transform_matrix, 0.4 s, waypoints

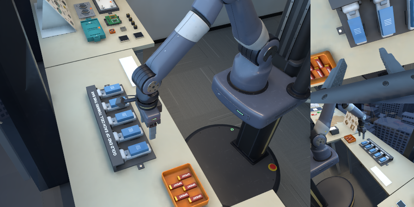R 527 -15 137, -1 -1 -100, -20 -98 1, 70. Base. Camera 863 532 933, -38 -57 -73, -83 55 0
matrix: 0.980 -0.197 -0.008 0.527 -0.197 -0.980 -0.005 -0.015 -0.007 0.006 -1.000 0.137; gripper: 0.070
base: 0.000 0.000 0.000

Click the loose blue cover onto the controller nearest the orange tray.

done
